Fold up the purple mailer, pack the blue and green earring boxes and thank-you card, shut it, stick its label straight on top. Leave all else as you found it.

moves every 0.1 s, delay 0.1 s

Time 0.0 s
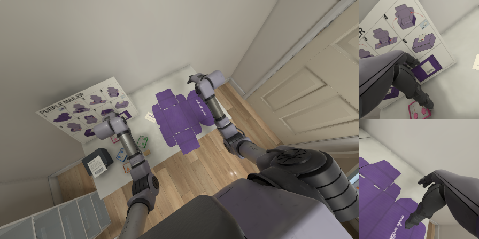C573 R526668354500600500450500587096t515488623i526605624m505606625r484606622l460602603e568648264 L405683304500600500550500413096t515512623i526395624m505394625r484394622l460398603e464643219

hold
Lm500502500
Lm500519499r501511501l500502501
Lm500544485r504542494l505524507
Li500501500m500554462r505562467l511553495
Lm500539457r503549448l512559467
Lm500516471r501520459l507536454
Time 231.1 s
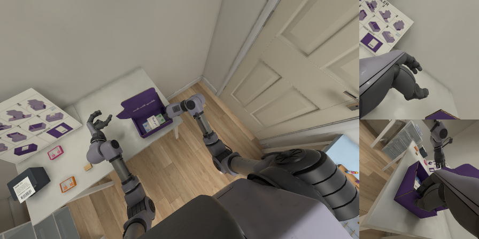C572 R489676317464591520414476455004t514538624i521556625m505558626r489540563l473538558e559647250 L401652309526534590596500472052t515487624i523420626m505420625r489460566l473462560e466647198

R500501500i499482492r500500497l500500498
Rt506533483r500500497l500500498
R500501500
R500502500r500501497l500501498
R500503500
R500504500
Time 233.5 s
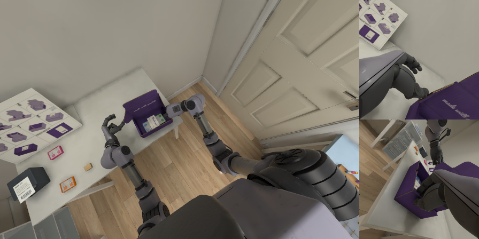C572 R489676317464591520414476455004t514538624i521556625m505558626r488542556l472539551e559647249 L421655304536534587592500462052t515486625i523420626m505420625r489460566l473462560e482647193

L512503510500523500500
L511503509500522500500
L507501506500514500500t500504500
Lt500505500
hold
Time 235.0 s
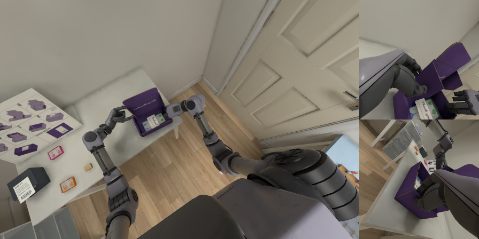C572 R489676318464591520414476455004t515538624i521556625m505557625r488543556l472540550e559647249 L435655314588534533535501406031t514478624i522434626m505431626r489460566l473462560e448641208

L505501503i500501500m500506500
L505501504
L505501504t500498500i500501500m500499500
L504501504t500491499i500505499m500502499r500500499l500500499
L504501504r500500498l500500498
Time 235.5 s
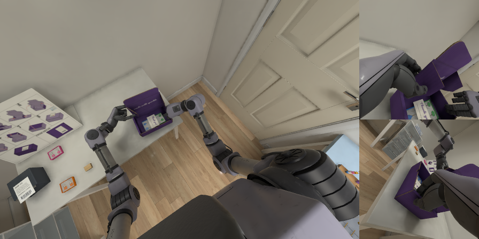C572 R489676318464591520414476455004t515538624i521556625m505557625r488543556l472540550e559647250 L437655316588534533535500406028t515479624i522437626m505436625r489460566l473462560e450641210

L503501503t501492499i500505499m500504499r500500497
Lt501493499i500505499m500504499l500500498
Lt501492499i500506499m500504499
Lt501491498i499506498m500505498r500499499l500499498
Lt501489497i499507498m500505498r500499498
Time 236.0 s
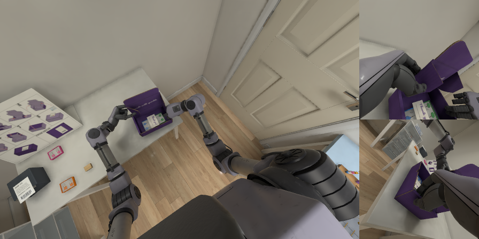C572 R489676318464591520414476455004t515538624i521556625m505557625r488543556l472540550e559647249 L438655318588534534536500407018t515473624i522441625m505440624r489460563l473462557e451640211

Lt501489497i499507498m500506498
Ll500500499
Lt500490498i500506498m500505499r500500498l500500498
Lt500490498i499506498m500505499
Lt501489497i499507498m500506498
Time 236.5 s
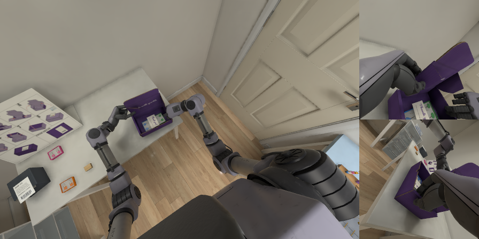C572 R489676318464591520414476455004t515538624i521556625m505557625r488543556l472540550e559647249 L438655318588534534536500407007t515467623i521445624m505444623r488459560l473461555e451641211

Lt501489497i499508498m500506498r500499498l500499499
Lt501488496i499508498m500506498
Lt501487496m500506498
L501501499t501484495i499508497m500507498l500500499
Rt507532484i498481491 Lt501483494i499509497m500508497
Lt501481493i499511496m500509496
Lt501488496i499506498m500505498
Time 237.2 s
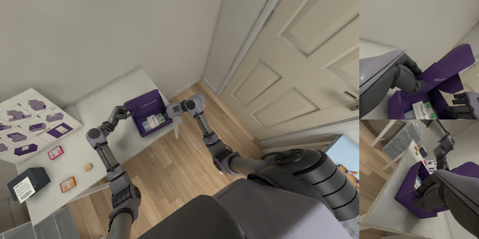C572 R489676318464591520414476455004t515538624i521556625m505557625r488543556l472540550e559647250 L438655318588534534536501407002t515465623i521449624m505448624r488458558l472461553e451641211

L502501497t500498499i500501499m500501499
L502501495t501500500i500499500m500499500
L502501494t500501500i500499500m500499500
L500501493i500499500m500499500
L498501493t500500499i500499499m500500499
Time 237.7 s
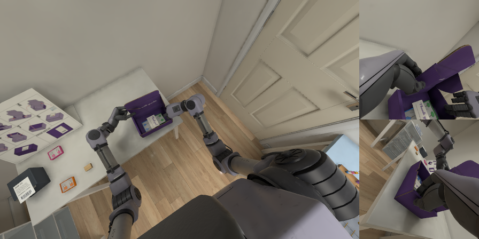C572 R489676318464591520414476455004t515538624i521555625m505557625r488543556l472540550e559647250 L438655316588534534536501407008t515468624i521446625m505445624r488458558l472461552e451641210

L496501492t501502499i500497499m500497499
L494500491t501506500i501489500m500490500r500501503l500501503
L491500489t501510500i502484499m500485500r500501505l500501504
L487501487t501513500i502482499m500482500r500501505l500501505
L483500486t500509500i501490500m500492500r500501504l500501504
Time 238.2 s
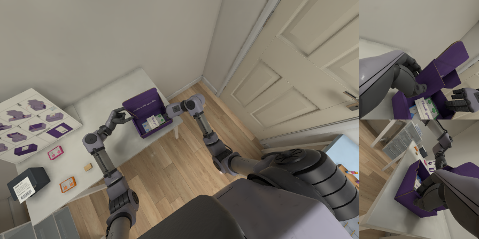C572 R489676317464591520414476455004t515538624i521555625m505558625r488543556l472540550e559647250 L435655312588534534536500407032t515477624i522431624m505431624r489459562l473462556e449642206

L479496485500501499500t500502501i500498501m500499501r500501503
L480486488502504497500t500498501i500503501
L486469497504508493500t500496501
L492458504506511489500
L495458507506512489500
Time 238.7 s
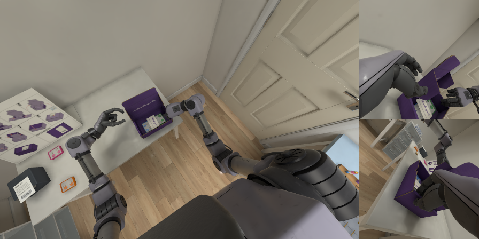C572 R489676318464591520414476455004t515538624i521555625m505558625r488543556l472540550e559647250 L426646307592526528528502404039t515481625i523427625m505427625r489460566l473462559e438638202

L498465506505510491500
L503474507503507494500
L506485507502504496500
L505494504
hold
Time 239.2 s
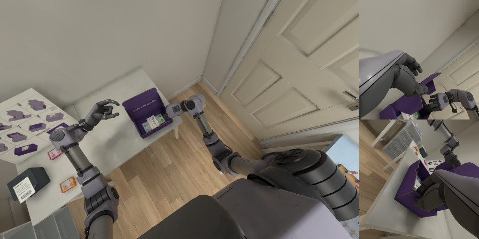C572 R489676318464591520414476455004t515538624i521555625m505558625r488543556l472540550e559647249 L427632310598513516516506401038t516480625i523427625m505427625r489460566l473462559e431632211

hold
hold
hold
hold
hold
hold
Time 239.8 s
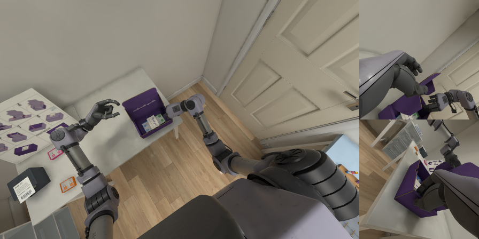C572 R489676317464591520414476455004t515538624i521555625m505558625r488543556l472540550e559647250 L427632310598513516516506401038t516480625i523427625m505427625r489460566l473462559e431632211

L507500504t499497499i500502500m500503500
L514500508t499494499i500504500m500505500
L518500510499500499500t500495500m500505500
L517500509t500496500i500504500m500505500
L514501508t500497500i500504500m500505500
L511500507t500496500i500504500m500505500
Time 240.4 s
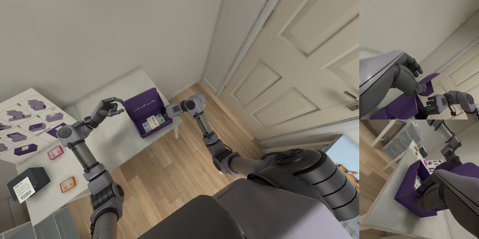C572 R489676317464591520414476455004t515538624i521555625m505558625r488543556l472540550e559647250 L433632313598512516516505401027t515474624i522431625m505433625r489460566l473462559e436634214

L506500504t500496500i500504500m500505500
L503500501t500496500i500504500m500505500
Lt500496500i500504500m500505500
Lt500496500i500504500m500505500
Lt500496500i500504500m500505500
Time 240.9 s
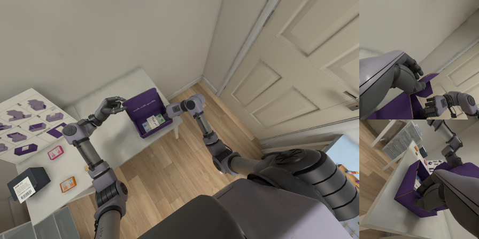C572 R489676317464591520414476455004t515538624i521555625m505558625r488543556l472540550e559647250 L436632315598512516516505401014t515468624i522438625m505441626r489460566l473462559e438634215

L501500500t500496500i500504500m500506500
Lt500496500i500504500m500506500
L501500499504500502500t500496500i500505500
L504500494520500512500t500500499i500505500m500500499
L508500488537500523500i500505500
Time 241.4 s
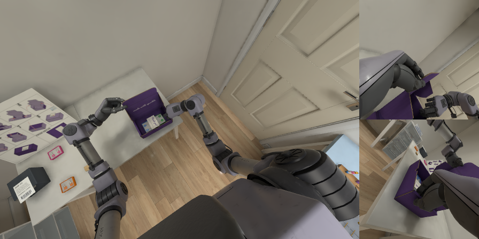C572 R489676318464591520414476455004t515538624i521555625m505558625r488543556l472540550e559647250 L437631315598513517516507401004t515464625i521444625m505447626r489460566l473462559e438634215

L509501486539500523500t501492498i500503499m500505498
L508503488533500520500t502477492i499508496m500512495r500500498l500500498
L507504489528500517500t503466485i499514493m500516492r500500497
L507504489527500516500t503466483i498519491m500514491r500500497l500500497
L506504489527501516500m500514491r500500497
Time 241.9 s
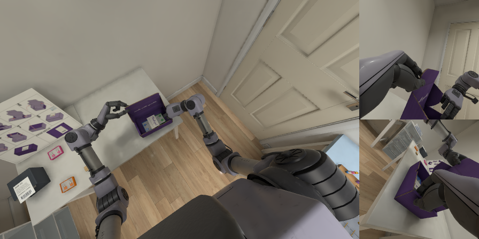C572 R489676318464591520414476455004t515538624i521556625m505557625r488543556l472540550e559647250 L440633310589534531503564423000t516462624i521444626m505452624r489460564l473462557e439637209

L506505490527501516500r500500497l500500498
L505506491527501516500t501467483m500512492r500500497l500500498
L505507491528500517500i498520490m500510493r500499497l500500498
L505509492534500522500t499467483i498521490m500508495r500499497l500499498
L504512493540501525500
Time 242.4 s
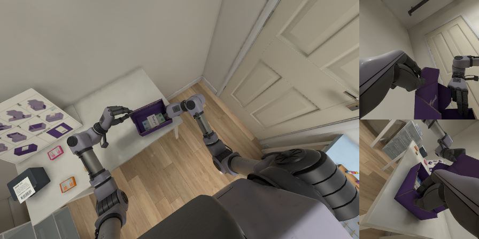C572 R489676318464591520414476455004t515538624i521556625m505557625r488543556l472540550e559647249 L442636306578538550480591463000t519461624i521443626m505456622r489460559l473462554e439638206

L503514496540501525500
L502514499535500522500t497468483m500506496r500499499l500499498
L501513501531500520500
Rt506531485i498480490m500482490 L500512502526500518500
L500509502515500512500
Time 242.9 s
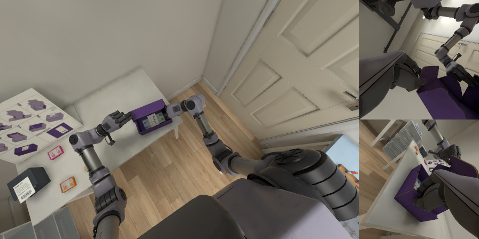C572 R489676318464591521414476455004t516538624i521556625m505557625r488543556l472540550e559647249 L443641305565525572444580522000t519461624i521443626m505455622r488458556l472461551e437636210

hold
L501504501500500502500t496468483i498523489r500499499l500499500
hold
R500505498
L501502502496499500500t497476489i499517493m500505498
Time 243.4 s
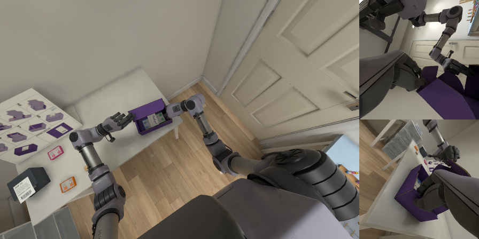C572 R489676318464591521414476455004t516537624i521556625m505557625r488543556l472540550e559647249 L442642305563520575438570534000t519461624i521443626m505455622r488457556l472460551e436634212

L499498505483499492500t498491497i500506498m500502499
L497493507469500483500t500501500i500499500m500499500
L496492506460500478500
L496491504458500476500t500501500i500499500
L494492501458499476500m500500499
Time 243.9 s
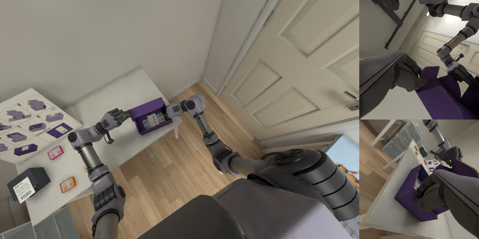C572 R489676318464591521414476455004t516538624i521556625m505557625r488543556l472540550e559647249 L441639307568532566454588505000t520462624i521441626m505453623r488457555l472460551e436635212

L490492500461499477500t500503500i500498500m500498500
L486493497464499478500t498507499i501494499m500490500r500501503l500501502
L482494495468500480500t497510500i501492500m500482501r500503506l500501504
L479496492472500483500t497511500i501490500m500478501r500502508l500501504
L476497490477499486500t498511501i501490500m500480501l500501505
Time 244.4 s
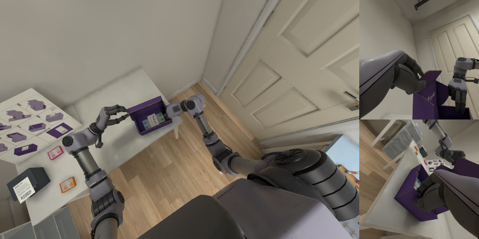C572 R489676318464591521414476455004t516538624i521556625m505557625r488543556l472540550e559647249 L436636306583538541490583444016t518469624i522435625m505441623r488459559l472461553e435636206

L477498490477499486500t498511500i501490500m500489501r500500504l500501504
L481500491478500487500t499507500i501494500m500497501l500501503
L489500495486500491500i500498500r500500502
hold
Ll500500501
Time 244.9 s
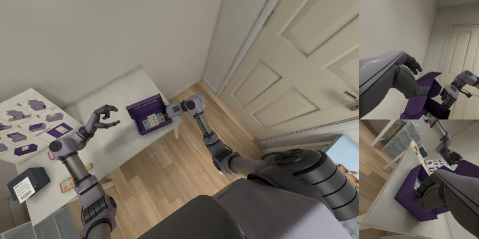C572 R489676318464591521414476455004t516537624i521556625m505557625r488543556l472540550e559647249 L426635301591531528506557418044t515482624i523423626m505423625r489460565l473462559e429634202

Rt505531485
L501500500499500501500
L503498503495499502500
R500506498 L505495508490497503500
R500507498 L508491514484496505500
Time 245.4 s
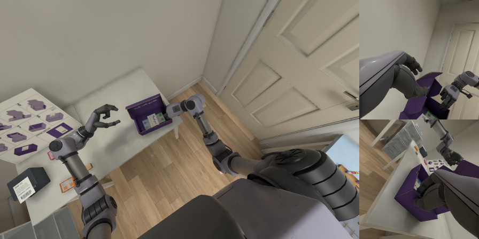C572 R489676318464591521414476455004t515538624i521556625m505557625r488543556l472540550e559647249 L427634302590533527506552415044t515483624i523423626m505424625r489460566l473462560e429634202

L509487518479494506500
L510484520476493508500
R500507498 L511483522474492508500
L513486524474492508500
L515491525475492508500
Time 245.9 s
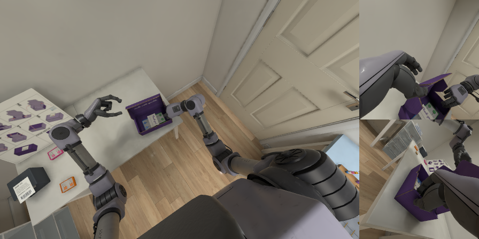C572 R489676318464591521414476455004t515538624i521556625m505557625r488543556l472540550e559647249 L432628312582553519513516402044t515483624i523423626m505424625r489460566l473462560e437635213

L516498523478494507500
L517502519482495506500
L515507509488497504500
L513511500493498503500
L510512490499499503500
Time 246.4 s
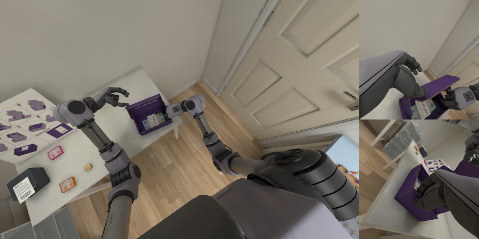C572 R489676318464591521414476455004t515538624i521556625m505557625r488543556l472540550e559647249 L440628321576565508522486403044t515483624i523423626m505424625r489460566l473462560e452629234

L509511484504500502500
L507511483505500501500
L505511487503500501500
L504511490502501501500t499500500
L504512491502501500500
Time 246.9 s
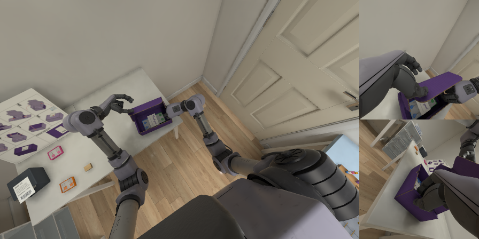C572 R489676318464591521414476455004t515538624i521556625m505557625r488543556l472540550e559647249 L444634315573567512523492403044t516483624i523423626m505424625r489460566l473462560e459635228

L504513491503500500500t498500500
L503513491504500501500
L502509494503500501500
Rt505530486i498479490m500482491 Lt497500500
hold
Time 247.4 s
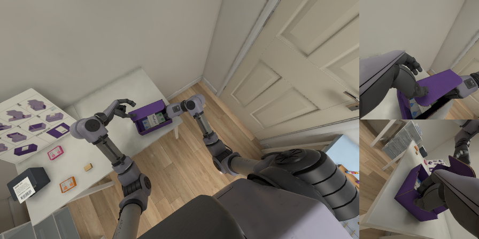C572 R489676318464591521414476455004t515538624i521556625m505557625r488543556l472540550e559647249 L445639312573567515523497403044t516482624i523423626m505424625r489460566l473462560e461638222

L500502499
L500503499
L500508499501500500500t496500500
L500513500502500500500
L499515503501500500500
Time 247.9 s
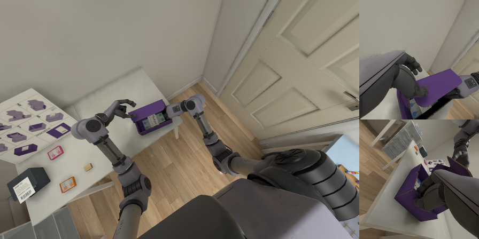C572 R489676318464591521414476455004t515538624i521556625m505557625r488543556l472540550e559647249 L445640312573567515523497403045t516483625i523423626m505424625r489460566l473462560e461639221

L497513506499500500500t496499500
L495510510497500500500
L494507512496500500500
L493505514494500499500t496496499
L493504514492500499500
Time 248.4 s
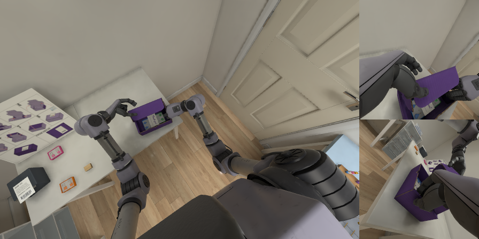C572 R489676318464591521414476455004t515538624i521556625m505557625r488543556l472540550e559647249 L443645316574566512522493403047t515485625i523423626m505424625r489460566l473462560e460637223

L495503510t496495499
L498502504498500500500
Lt496495500
L499502499
Rt503523491i499484493m500486493 L499502499500499500500t498499500i500502500m500502500
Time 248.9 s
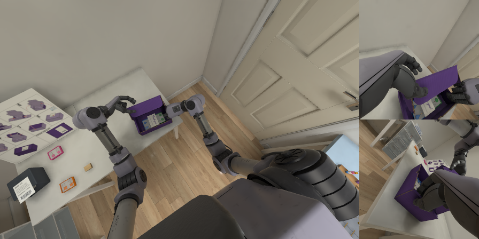C572 R489676318464591521414476455004t515538624i521556625m505557625r488543556l472540550e559647249 L442645319575566507522486403045t515484624i523423626m505424625r489460566l473462560e457633229

R500504499t501508498i500494498m500495498 L499501500496499500500t499500500i499506500m500505500
R500501500500500500500t500499500i500501500m500501500 L498501501493498500500t499501500m500505500
R500501500 L497500502491498500500t499500500i499506500m500505500
R500501500 L498500502490498499500t499495499i500502499m500501499
Rt500500499i500500499m500500499 L498499503490498499500t499483497i500506498m500505498r500500498l500500498
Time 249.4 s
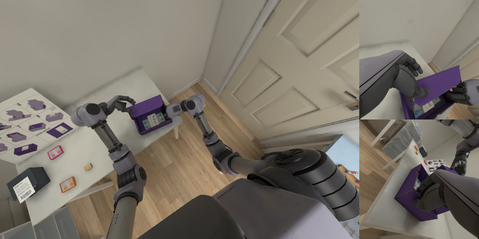C572 R489676318464591521414476455008t515535624i521558625m505559626r488543556l472540550e559647249 L441645319575566502524476406041t517486625i522431626m505430625r489460566l473462560e457632232

R500499500t500498500i500502500m500503500 L497500502491498500500t500471493i499511497m500510496r500500497
R500491500t500493500i501507500m500507500r500499503l500499503 L497500502491498500500t501466489i499514496m500513495r500500497l500500497
R502480500t500490500i501511500m500509500r500498506l501498505 L498501502490499499500t501473491m500512495r500500497
R508471499m500507500r500497507l501498506 Lt502475491i499512496m500517494r500500497l500500498
R517469498i500504500r500499505l500499505 L499502500t502481494r500500497l500500498
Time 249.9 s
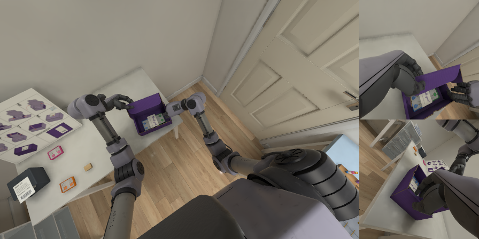C572 R489670318464591521414476455025t515527624i522567625m505567625r488541561l473539554e559647250 L440644320576565494526460412014t516466621i522440623m505434623r489459562l473462556e456627237

R527475502r500500504l500499504 L501502499500499501500t502487497i499508499m500511498r500500497l500500498
R533481509 L502501498502499501500t502494499i500504500m500505500r500499497l500500498
R533487512 L503501496505500501500t502500500i500501501m500501501r500499497l500499498
R526492510 L504502492508501502500t502502501i500499501m500500501l500499498
R515495505 L506504485513500504500t501502501i500498501m500499501r500499498l500499498
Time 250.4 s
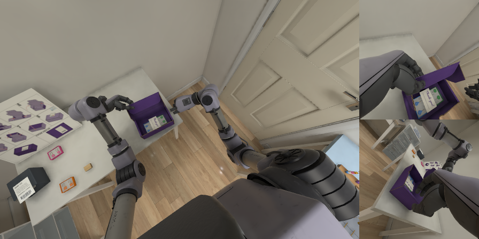C572 R504659321464591521414476455029t515525624i522569625m505569625r489541566l473537559e577646258 L441645319575566497527465410010t517467623i521443624m505441624r488459557l473462553e457628236

L509508480518500506500t499502500m500498500r500499500l500499499
L512513474523500507500t498501500i500498500m500498500r500500501l500499500
L513516471528500508500t498501500m500498500r500501503l500500502
L513520471531500509500i500499500m500498501r500501503l500501503
L512524472532500510500t498499500r500501504l500501503
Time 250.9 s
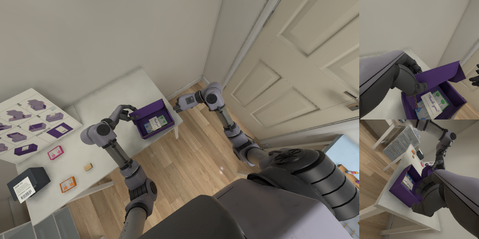C572 R506658322464591521414476455029t515525624i522569625m505569625r489541566l473537559e584644261 L446649309566570525529506405021t518474624i522438625m505437624r488459558l472461553e467641217

L510526476530500509500t498499500l500501502
L508525481525500507500t498499500r500500503l500501502
L504517489515500504500r500500502
Ll500500502
L500504500i500501500r500500501
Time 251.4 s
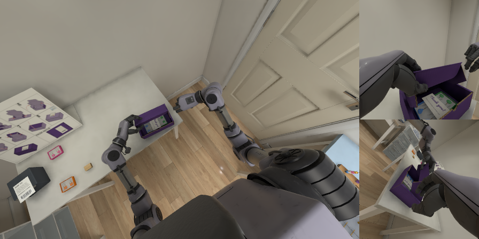C572 R506658322464591521414476455029t515525624i522569625m505569625r489541566l473537559e584644261 L449658301558562553526547416026t518476625i522437625m505435625r489459563l473462557e474648190

Lt498498499
L500504499500500501500r500500501
L501506498504500503500
L502509496508500504500
L502513494512501506500
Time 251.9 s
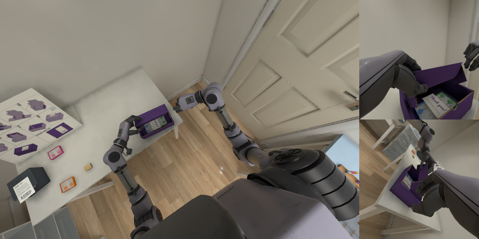C572 R506658322464591521414476455029t515525624i522569625m505569625r489541566l473537559e584644261 L450659300556561556525551418026t517477624i522436625m505435625r489459564l473462558e474648188

L503515494514501507500
L503515494515500508500l500500501
L503516494515500508500
L503516495514500507500
L502513497512500506500
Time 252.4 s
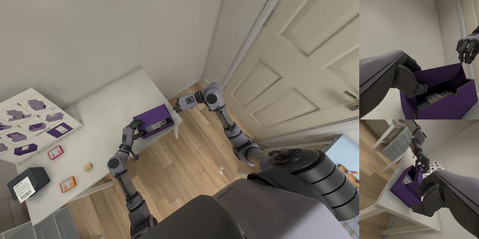C572 R506658322464591521414476455029t515525624i522569625m505569625r489541566l473537559e584644261 L451666298549552570516573434026t517477624i522436625m505435625r489459564l473462559e471648180

L501508498
L500504500502500501500
hold
hold
L502500499495500495500t499498500m500502500
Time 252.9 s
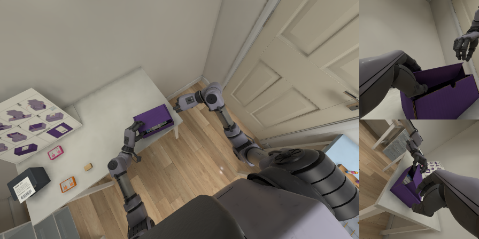C572 R506658322464591521414476455029t515525624i522569625m505569625r489541566l473537559e584644261 L451668297547548574514579440027t516477624i522436625m505434626r489459564l473462559e468648179

L504499497490499489500t500499500i500501500m500501500
L504499497485499489500t501500500i500499500m500500499
L503499498481500491500m500501500
L501497499479500493500t500499500i500499500m500502499
L501497499478500493500t500499499i500499500m500503499
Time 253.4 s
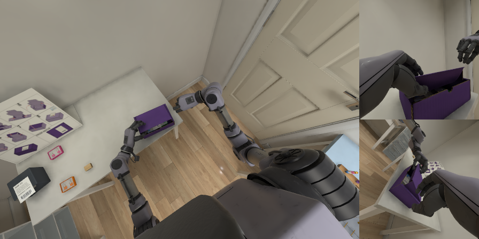C572 R506658322464591521414476455029t515525624i522569625m505569625r489541566l473537559e584644261 L453667296554556562525560424034t516481625i522435626m505429627r489459564l473462559e474648179

L501498499478500493500t500500499i500497500m500502498
L500499499478500493500t500503499i501492500m500498498
L500500498482500494500t500506500i501487500m500495498r500500501
L500501498486500496500t500508500i501486500m500493498r500501502l500500501
L501503497489500497500t500511500i501488500m500490499
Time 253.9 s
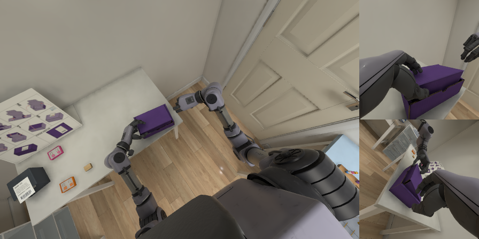C572 R506658322464591521414476455029t515525624i522569625m505569625r489541566l473537559e584644261 L453666294561568541530528409052t516489624i523424626m505420625r489459565l473462559e479648187

L502504496492500497500t499507500m500492499
L502505496494500498500t499501500
L502507496t500497500
L501507497497501500500t500496500m500500501
L501507497497501499500t500497500m500502501
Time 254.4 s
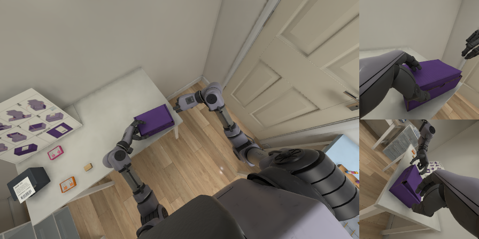C572 R506658322464591521414476455029t515525624i522569625m505569625r489541566l473537559e584644261 L454668292563570533531516406067t515495624i524415626m505410624r489460566l473462560e480648190

L501507498m500504501
L501508498m500505501
L501508498500500500500m500506501
L502507499m500507501
L501506499m500507500
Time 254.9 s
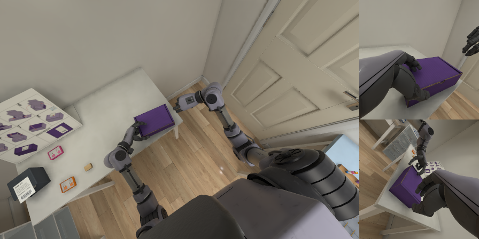C572 R506658322464591521414476455029t515525624i522569625m505569625r489541566l473537559e584644261 L454671291564570532531515406065t515493624i524415626m505411625r489460566l473462560e480648189

Lm500507500
L502503498
L502500497m500507500
L502494497
L502487497m500506500
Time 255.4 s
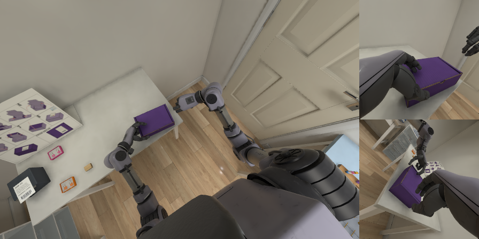C572 R506658322464591521414476455029t515525624i522569625m505569625r489541566l473537559e584644261 L454671291564570532531515406062t515492624i524415626m505415625r489460566l473462560e480648189

L501480498m500500501
L501480498m500497500
L501487499m500496500
hold
hold
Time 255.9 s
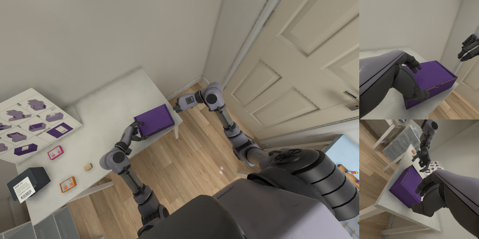C572 R506658322464591521414476455029t515525624i522569625m505569625r489541566l473537559e584644261 L455663290564570532531514406062t515492624i524415626m505415625r489460566l473462560e482647190

L500500500
R499500501t500501500i500499500m500498500 L498500499t500498500i500501500m500502500
R491500505499501500500t500504500i500496500m500495500 L489502498500498502500t500495500i500504500m500505500
R480500511497503500500i500496500m500495500 L477504496500495505500t500492500i499508500m500509500
R466500517494504500500t500504500i500496500m500495500 L461506492500492509500t500490500i499510500m500510500
R456499522493505500500t500503500i500496500m500495500 L451508489500490511500t500489500i499511500m500511500
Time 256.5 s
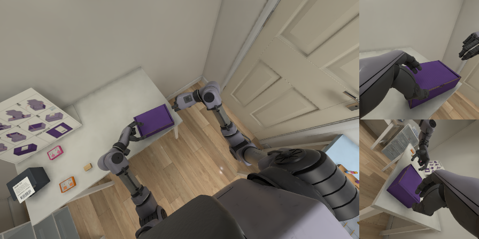C572 R502658324464591519413475457023t515528624i522566625m505565625r489541566l473537559e577645262 L450664289561572534534515407053t515488624i524419626m505420626r489460566l473462560e478648188

R449498526492506500500t500503500i500496500m500495500 L444508486501489512500t500491500i500505500m500505500
R449499526492506500500t500503500i500495500m500494500 L444507484501489512500t500497500i500505500m500504500
R449499527492506500500t500503500i500495500m500494500 L444507482501489512500i500502500m500501500
R449499527492507500500t500504500i500495500m500494500 L445505480502490512500t500493499i499506499m500506499r500500499l500500499
R448499528492507500500t500504500i500495500m500494499 L445504478503490513500t500499500i500501500m500501500r500499500l500501500
